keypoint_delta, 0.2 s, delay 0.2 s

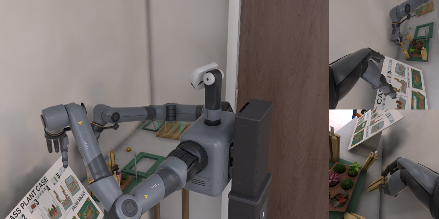R -350 885 1519, 0 100 -1, -66 -1 -75, 8, tips 15 28 123, 25 61 125, 6 44 67, -13 41 59. L -375 683 1210, 0 100 1, 37 1 -93, 96, tips 17 13 122, 29 -106 123, 6 -107 125, -18 -107 121. Camera 1015, -1 39 92, 100 3 0

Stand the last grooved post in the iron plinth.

R543423503495499495505499507t504516496i499485494m500500497r500501499 L500500500
